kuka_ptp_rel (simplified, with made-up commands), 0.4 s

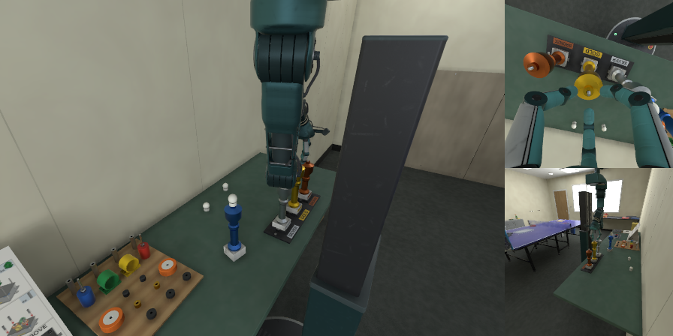R joints 71 14 120 -20 -98 -158, 168 -384 278, 0 0 -100, 23 97 -1, 41, tips 0 -29 152, 25 14 152, -24 14 152. Torso joints 839. Base. Camera -135 461 697, 47 -75 -47, -85 -53 1

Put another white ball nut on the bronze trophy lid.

PTP_REL {A1 -7.26, A2 0.32, A3 1.75, A4 -1.14, A5 -2.54, A6 -0.03}
